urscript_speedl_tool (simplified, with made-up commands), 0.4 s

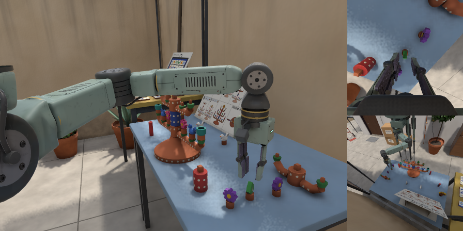R 190 320 517, 0 100 0, 77 0 -64, 29. Base. Camera 408, -1 29 96, 100 5 0

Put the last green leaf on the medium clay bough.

speedl(in_tool([-0.001, 0.000, 0.034, -0.01, -0.01, 0.00]), a=5)
rq_move(194)
set_base([0.000, 0.000, 0.000])
